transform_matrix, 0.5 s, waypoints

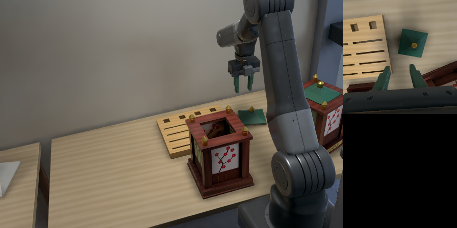R 591 -114 181, 2 1 -100, -9 -100 -1, 42. Camera -479 452 899, 80 -20 -56, -31 -95 -10
matrix: 0.996 -0.088 0.023 0.591 -0.088 -0.996 0.006 -0.114 0.022 -0.008 -1.000 0.181; gripper: 0.042

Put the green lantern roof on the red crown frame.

matrix: 0.995 -0.097 -0.001 0.620 -0.097 -0.995 0.006 -0.169 -0.002 -0.006 -1.000 0.091
